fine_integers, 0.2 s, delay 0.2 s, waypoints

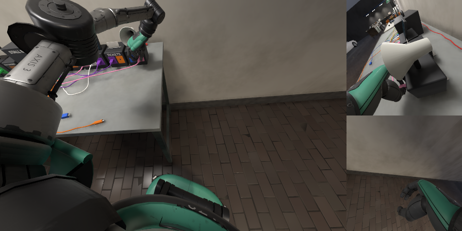R 391 -387 360, 1 1 -100, 96 -27 0, 24, tips 15 27 124, 24 66 125, 6 66 125, -10 40 66, -21 39 59. L 636 425 52, 10 12 -99, 54 -84 -5, 4, tips 5 -43 122, 25 -59 124, 4 -65 125, -11 -43 56, -22 -42 51. Base. Head 21 46. Camera 161 28 385, 48 25 -84, 35 -93 -8
39137,-38660,36007,-24982,-18972,-224,2367,1516,2725,12430,2374,6554,12485,628,6630,12509,-976,4022,6602,-2126,3915,5941,63648,42542,5246,-29208,-8535,-1996,438,538,-4261,12157,2531,-5874,12410,415,-6525,12502,-1051,-4259,5576,-2196,-4176,5070,0,0,0,3706,8008

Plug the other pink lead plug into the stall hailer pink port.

39429,-38566,35952,-24978,-18924,-182,2387,1483,2735,12444,2378,6590,12469,625,6634,12497,-979,3994,6560,-2097,3908,5930,64477,42592,5035,-29158,-8953,-2109,0,2124,-8179,9603,2003,-3939,11455,497,-4262,11378,-1075,-4285,5545,-2153,-4173,5066,-2,3,-7,3694,8008
